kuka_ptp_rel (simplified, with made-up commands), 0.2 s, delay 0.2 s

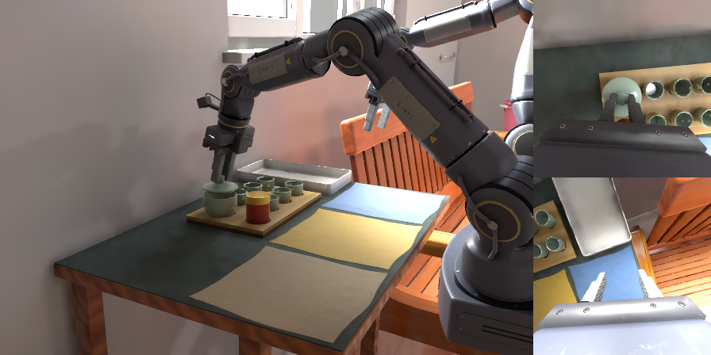R joints -4 4 -6 104 -26 58 21, 437 -309 183, 25 -6 -97, -25 -97 -1, 58. L joints -18 50 -6 60 -18 57 9, 663 95 107, 30 -5 -95, -18 -98 0, 20. Torso joints 383. Base. Camera 31 1024 411, 47 -84 -27, -87 -49 0

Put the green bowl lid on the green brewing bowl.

L: PTP_REL {A1 0.12, A2 0.13, A3 -0.05, A4 0.57, A5 -0.06, A6 -0.72, A7 0.10}
L: GRIP(16.0)
